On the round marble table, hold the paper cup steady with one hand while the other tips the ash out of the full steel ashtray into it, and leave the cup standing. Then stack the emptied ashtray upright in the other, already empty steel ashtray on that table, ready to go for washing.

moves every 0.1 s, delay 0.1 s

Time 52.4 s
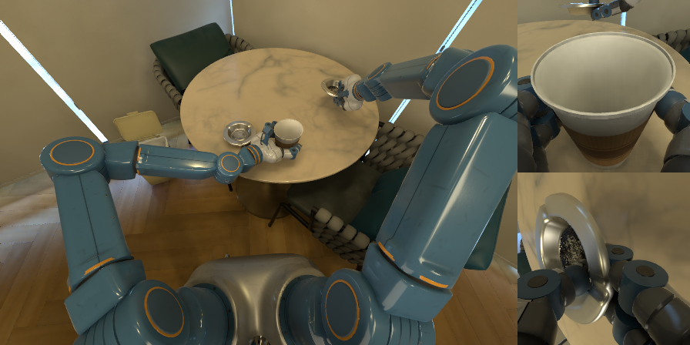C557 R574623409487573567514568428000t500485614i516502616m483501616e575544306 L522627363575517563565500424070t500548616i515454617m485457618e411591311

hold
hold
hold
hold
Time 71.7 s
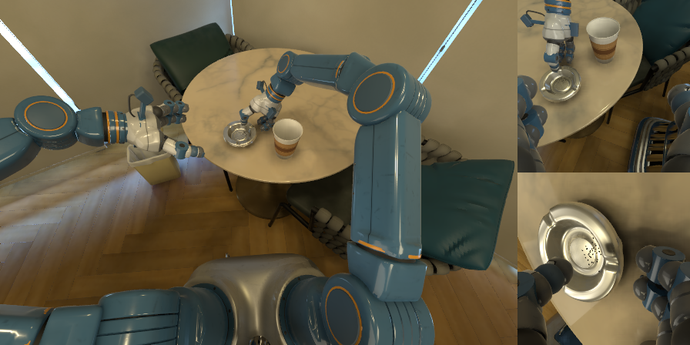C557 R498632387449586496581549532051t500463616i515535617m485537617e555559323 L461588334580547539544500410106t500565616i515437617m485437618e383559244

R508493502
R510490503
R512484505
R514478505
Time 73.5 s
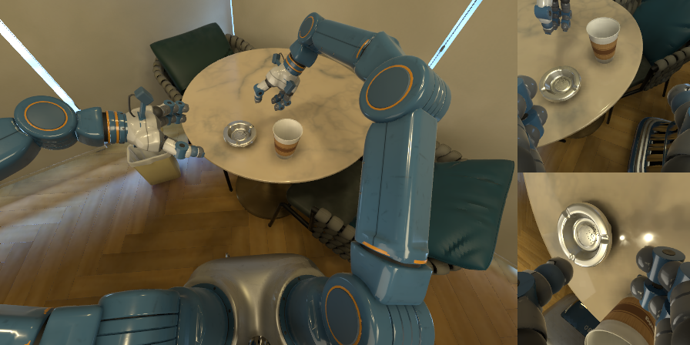C557 R509612391449586496581549532050t500463616i515535617m485535617e558555320 L461588334580547539544500410106t500565616i515437617m485437618e383559244

done
